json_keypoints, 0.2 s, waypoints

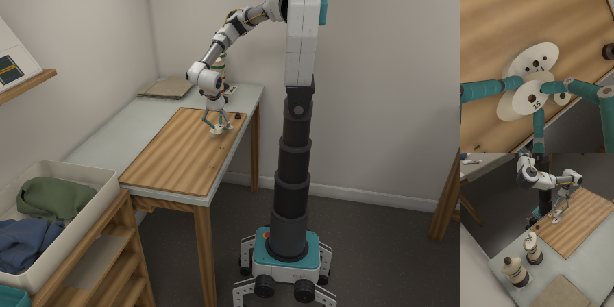R 342 -267 864, 0 -42 -91, -91 -38 18, 33, tips 0 -28 199, 11 6 196, -24 16 199. Base. Camera 44 1159 1652, 15 -83 -55, -99 -16 -3
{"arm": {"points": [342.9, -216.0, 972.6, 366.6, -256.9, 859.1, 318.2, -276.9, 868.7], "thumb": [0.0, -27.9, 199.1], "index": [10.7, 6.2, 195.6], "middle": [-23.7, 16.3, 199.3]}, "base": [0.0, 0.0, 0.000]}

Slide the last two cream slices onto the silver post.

{"arm": {"points": [340.8, -224.5, 972.6, 357.6, -268.5, 860.5, 322.7, -282.9, 867.5], "thumb": [0.0, -17.3, 196.8], "index": [10.8, 6.7, 195.4], "middle": [-12.6, 1.6, 195.2]}, "base": [0.1, 0.1, 0.000]}
